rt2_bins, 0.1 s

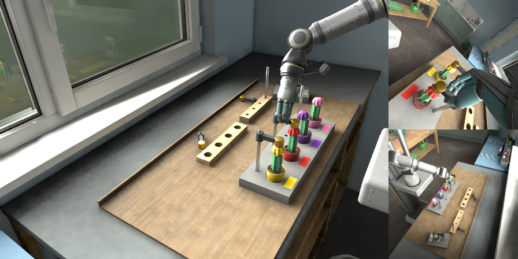R 407 93 164, -4 -1 -100, 2 100 -1, 9, tips 12 29 105, 20 50 105, 5 51 105. Base. Camera 149 877 615, 51 -69 -52, -82 -57 -5

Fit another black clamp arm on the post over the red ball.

0 128 128 128 128 128 128 218 128 126 128 128 129 128 128 129 128 128 128 128
